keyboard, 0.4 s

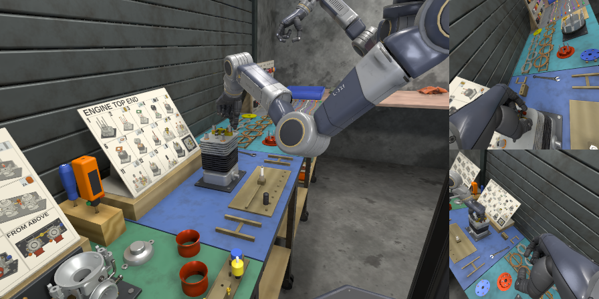R 274 -9 1169, -1 98 -18, -100 0 8, 12, tips 17 28 106, 18 66 108, 7 44 74, -10 41 66, -21 39 59. L 22 255 873, 0 100 0, 27 0 -96, 8, tips 15 -30 124, 15 -64 125, 6 -43 74, -10 -40 66, -22 -39 59. Base. Camera 457, -1 37 93, 100 4 0

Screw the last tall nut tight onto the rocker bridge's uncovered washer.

R> a1 s1 L> a29 s16 e1 x1 B -1 0 0.0
